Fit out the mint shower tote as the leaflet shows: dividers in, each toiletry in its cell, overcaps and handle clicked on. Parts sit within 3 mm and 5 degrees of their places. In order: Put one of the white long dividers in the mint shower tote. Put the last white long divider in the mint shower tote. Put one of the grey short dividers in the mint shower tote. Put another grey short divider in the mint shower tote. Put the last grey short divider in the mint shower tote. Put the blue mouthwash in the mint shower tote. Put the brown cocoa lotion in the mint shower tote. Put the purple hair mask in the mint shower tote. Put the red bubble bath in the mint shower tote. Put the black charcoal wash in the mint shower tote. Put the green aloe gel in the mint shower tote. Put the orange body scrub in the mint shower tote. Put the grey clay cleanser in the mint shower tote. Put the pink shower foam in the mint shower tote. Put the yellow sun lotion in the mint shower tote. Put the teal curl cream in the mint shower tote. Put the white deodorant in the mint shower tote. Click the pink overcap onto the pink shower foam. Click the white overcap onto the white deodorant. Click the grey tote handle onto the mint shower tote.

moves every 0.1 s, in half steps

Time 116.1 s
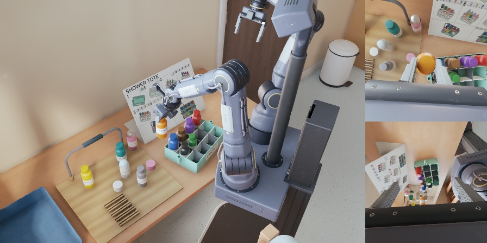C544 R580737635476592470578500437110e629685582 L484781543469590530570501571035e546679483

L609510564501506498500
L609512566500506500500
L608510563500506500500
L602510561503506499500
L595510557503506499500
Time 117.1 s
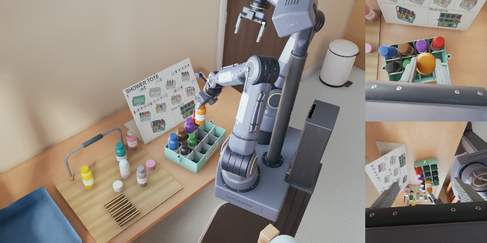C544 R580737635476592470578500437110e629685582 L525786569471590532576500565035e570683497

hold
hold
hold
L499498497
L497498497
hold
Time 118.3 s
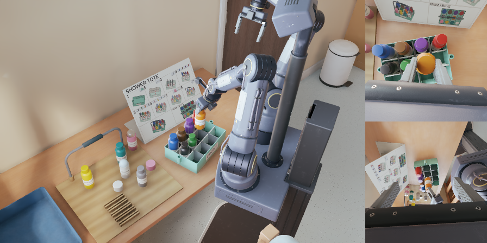C544 R580737635476592470578500437110e629685582 L525797569471590532576501565035e569686505

L501600496
L501598496
L501582496
L501566496
L501548496
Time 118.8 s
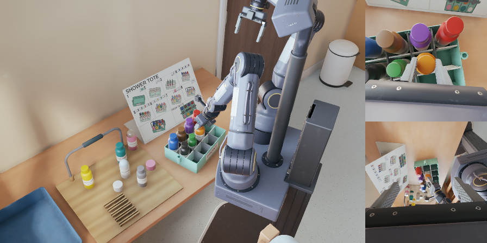C544 R580737635476592470578500437110e629685582 L525821569471590532576501565035e564698523

L501534496500500500510
L501516498
L501504498
hold
hold
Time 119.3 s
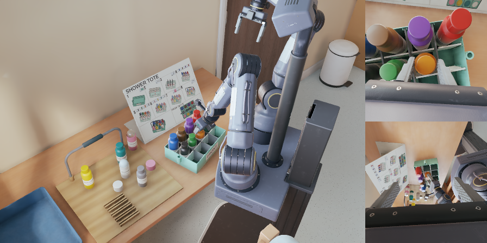C544 R580737635476592470578500437110e629685582 L525826569471590532576501565045e563701527

hold
L501470496
L496442492
L477428475499500497500
L454432455494500494506
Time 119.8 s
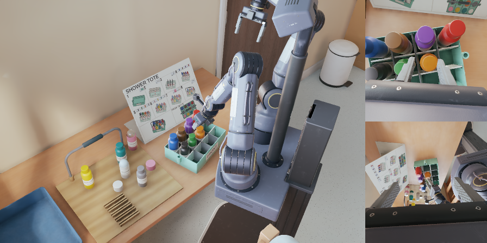C544 R580737635476592470578500437110e629685582 L521814565473591531576500565045e562694519

L432452433491500491500
L419480420487500489500
L412496416487500489500
L412496416487500489500
L411498412487500489500
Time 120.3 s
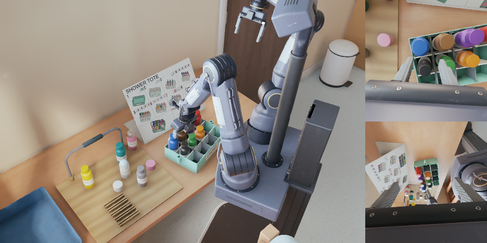C544 R580737635476592470578500437110e629685582 L499810544483596521576500565051e537686501

L413500414487500489500e429502453
L413502414487500489500
L414502417487500489500
L413502412487498489500
L413504412487498489500
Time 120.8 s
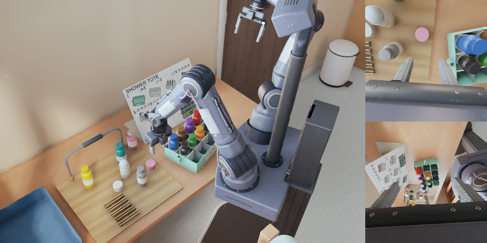C544 R580737635476592470578500437110e629685582 L475810521493599509576499565051e518689489

L418504418486500491500
L424504424488500492500
L442504441492500493500
L461502460493500496500
L482500479
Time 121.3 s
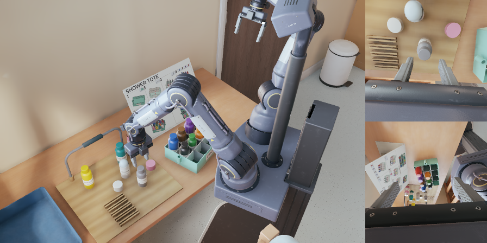C544 R580737635476592470578500437110e629685582 L459812505500600500576500565051e507694484

hold
hold
hold
hold
L501530498
L501558498
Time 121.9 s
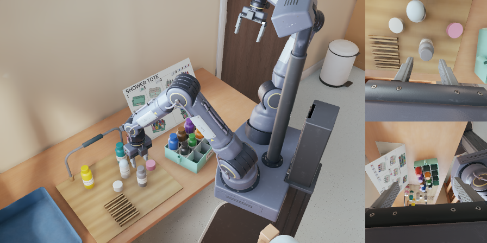C544 R580737635476592470578500437110e629685582 L459814505500600500576500565051e506696485

L501566498
L501554498500500500468
L501530498
hold
L501498498502500501500
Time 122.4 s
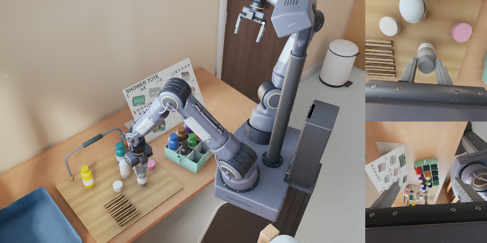C544 R580737635476592470578500437110e629685582 L459826505500600499576500565031e499702488

hold
hold
hold
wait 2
L503470499
L502438501
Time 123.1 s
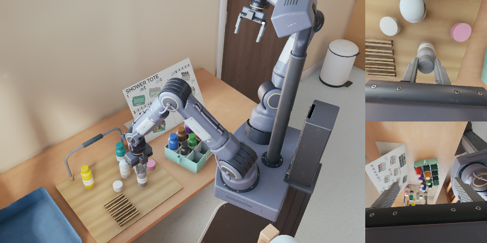C544 R580737635476592470578500437110e629685582 L459823505500600500576500565030e501701487

L507406504
L513388511
L528380524e573446478
L541390537
L559410556
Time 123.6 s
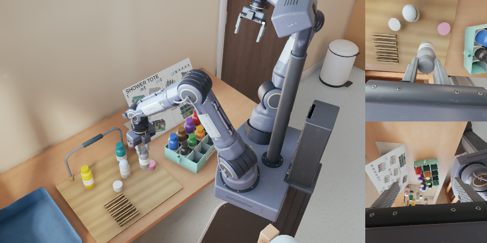C544 R580737635476592470578500437110e629685582 L464795510500600500576500565030e518687481

L573434571
L584460583
L589480587
L591492587
L591496587
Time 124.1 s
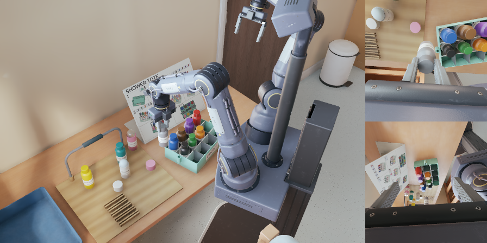C544 R580737635476592470578500437110e629685582 L486785532500600500576500565030e530683484

L593498588
L593498588e540504551
L591500587
L592500590
L589502587
